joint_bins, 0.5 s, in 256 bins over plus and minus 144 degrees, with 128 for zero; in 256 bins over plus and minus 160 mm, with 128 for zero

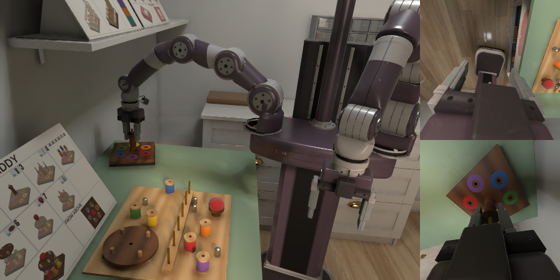R joints 89 53 13 63 1 51 -92, 71 -708 869, 1 0 -100, 5 -100 0, 35. L joints -21 16 23 100 0 41 21, 410 55 955, 0 0 -100, 0 -100 0, 94. Torso joints 683. Base. Camera 1037 -24 1377, -86 -31 -41, -36 93 4

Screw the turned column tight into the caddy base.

128 127 129 128 128 127 180 0 128 128 128 128 128 128 128 255 128 128 128 128
